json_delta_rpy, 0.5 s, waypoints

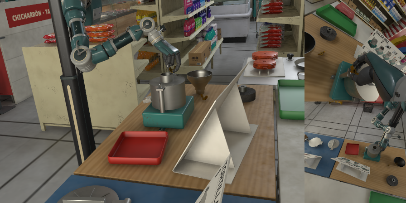R 533 -313 200, -1 1 -100, 91 -41 -1, 9, tips 16 36 123, 24 60 125, 7 59 125, -10 41 57, -21 41 52. Base. Camera 690 -1708 588, -17 92 -36, 98 15 -9

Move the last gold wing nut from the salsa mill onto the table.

{"arm": {"position": {"x": 0.9, "y": 5.2, "z": 29.2}, "rotation": {"roll": 0.0, "pitch": 0.0, "yaw": 0.2}, "grip": 0.00, "thumb": {"thumb_x": 0.5, "thumb_y": 15.8, "thumb_z": -5.8}, "index": {"index_x": -2.2, "index_y": -8.3, "index_z": -2.9}, "middle": {"middle_x": -0.5, "middle_y": -7.2, "middle_z": -3.7}, "ring": {"ring_x": -0.6, "ring_y": 1.5, "ring_z": -1.4}, "little": {"little_x": 0.4, "little_y": 0.0, "little_z": 0.0}}, "base": {"forward": 0.1, "left": -0.2, "turn_left": 0.0}}
